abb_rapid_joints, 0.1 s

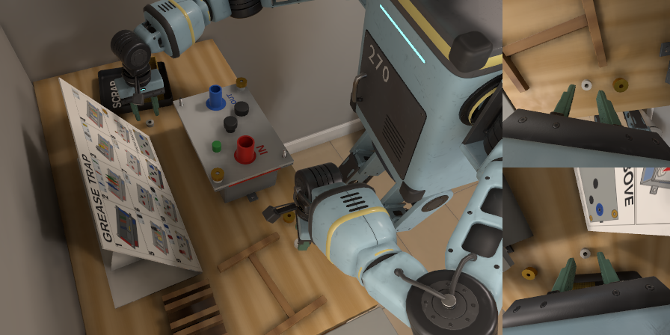R joints 82 25 -78 51 75 -83 106, 600 -267 898, -1 0 -100, 99 16 -1, 40. L joints 95 45 -113 128 70 -72 -106, 311 181 898, 0 0 -100, -23 -97 0, 40. Torso joints 506. Base. Camera 559 524 1705, -19 -55 -81, -96 26 5
T_ROB_R: MoveAbsJ [82.0,25.4,-78.4,50.8,75.3,-82.5,105.6], vmax, fine, tool0;
T_ROB_R: g_MoveTo 40.3;
T_ROB_L: MoveAbsJ [95.1,44.9,-113.1,127.8,69.9,-71.6,-106.4], vmax, fine, tool0;
T_ROB_L: g_MoveTo 40.5;
Set_torso [506.0];
Set_base [0.0,0.0,0.0];

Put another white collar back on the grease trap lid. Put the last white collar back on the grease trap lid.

T_ROB_R: MoveAbsJ [80.9,25.0,-78.4,49.7,74.8,-81.2,105.0], vmax, fine, tool0;
T_ROB_L: MoveAbsJ [93.9,44.0,-114.1,126.4,68.2,-70.4,-106.1], vmax, fine, tool0;
Set_base [-0.1,-0.2,0.0];
